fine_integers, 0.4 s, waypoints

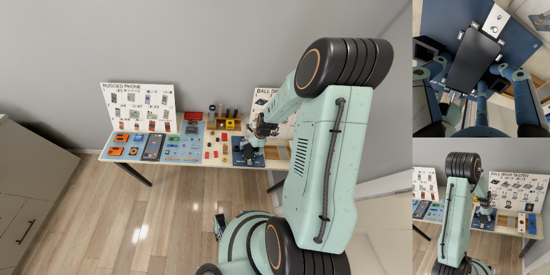R 395 -112 32, 0 -2 -100, -17 -99 2, 63, tips 0 -68 146, 21 14 146, -21 14 147. Base. Camera 42 201 744, 54 -6 -84, -11 -99 0
39466,-11171,3167,31058,-2622,-30,6273,0,-6771,14580,2123,1446,14607,-2051,1376,14680,0,0,0

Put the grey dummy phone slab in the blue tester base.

39489,-11033,6775,31061,-2602,-26,7349,0,-8312,14218,2149,1475,14618,-2029,1376,14680,3,23,6
